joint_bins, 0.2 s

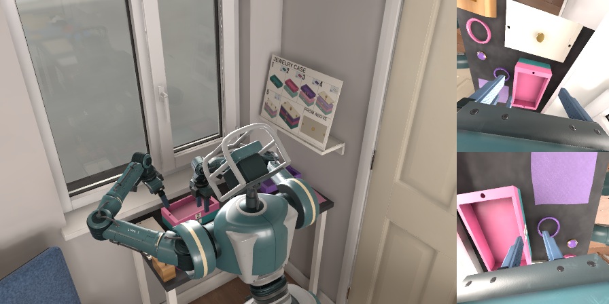R joints 86 18 -79 100 -92 100 161, 414 -18 118, 0 0 -100, -99 -17 0, 40. L joints 96 42 -80 95 103 -92 -30, 482 144 193, 2 -24 -97, 100 8 0, 110. Torso joints 256. Base. Camera -840 610 1240, 73 -44 -52, -53 -85 -2

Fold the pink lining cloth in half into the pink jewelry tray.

128 128 128 128 128 128 128 93 128 128 128 128 128 128 128 255 128 126 129 122
